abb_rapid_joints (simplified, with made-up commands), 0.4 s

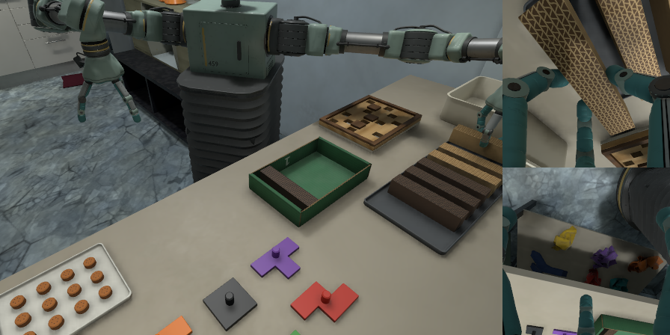R joints 108 41 -91 107 -114 119 72, 459 -187 972, 0 0 -100, -71 71 0, 142, tips 0 -82 146, 71 41 146, -71 41 147. L joints 105 94 -85 51 -151 131 -128, 224 795 904, 0 0 -100, 81 -59 0, 40, tips 0 31 146, 22 -15 145, -22 -15 145. Torso joints 250. Base. Camera 1089 376 1364, -76 -22 -61, -27 96 -1
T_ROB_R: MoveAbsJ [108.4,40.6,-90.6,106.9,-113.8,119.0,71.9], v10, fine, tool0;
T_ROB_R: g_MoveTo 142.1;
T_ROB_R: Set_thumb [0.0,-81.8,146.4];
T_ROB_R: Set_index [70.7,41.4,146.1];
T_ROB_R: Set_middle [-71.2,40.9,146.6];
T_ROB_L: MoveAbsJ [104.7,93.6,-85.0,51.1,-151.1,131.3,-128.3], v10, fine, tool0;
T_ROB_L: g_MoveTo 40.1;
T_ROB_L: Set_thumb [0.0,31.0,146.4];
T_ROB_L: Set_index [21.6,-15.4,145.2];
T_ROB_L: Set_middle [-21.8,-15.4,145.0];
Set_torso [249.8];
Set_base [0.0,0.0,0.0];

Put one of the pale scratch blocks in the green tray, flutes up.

T_ROB_R: Set_thumb [0.0,-82.1,146.6];
T_ROB_R: Set_index [70.6,41.4,146.2];
T_ROB_R: Set_middle [-70.9,41.1,146.6];
T_ROB_L: MoveAbsJ [104.2,95.8,-82.0,78.5,-153.1,142.9,-110.6], v300, fine, tool0;
T_ROB_L: g_MoveTo 25.2;
T_ROB_L: Set_thumb [0.0,21.2,143.4];
T_ROB_L: Set_index [16.5,-9.2,142.9];
T_ROB_L: Set_middle [-16.8,-9.2,142.7];
Set_base [0.0,0.1,0.0];
